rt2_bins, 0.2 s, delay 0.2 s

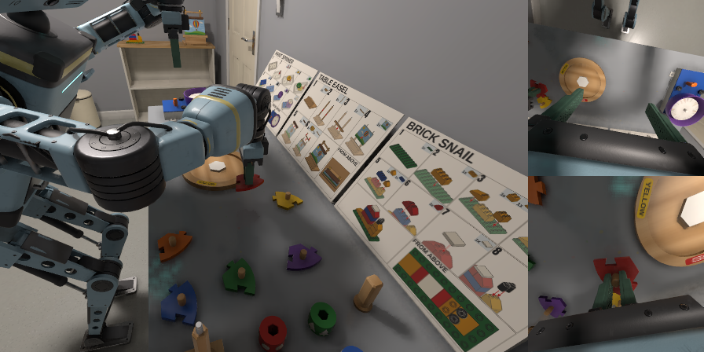R 580 -239 84, 0 0 -100, 8 100 0, 13. L 431 86 314, 0 0 -100, 0 100 0, 110. Base. Camera 435 -776 488, 27 77 -58, 96 -29 7

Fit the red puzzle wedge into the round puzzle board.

0 130 155 128 127 128 184 255 128 128 128 128 128 128 0 128 128 128
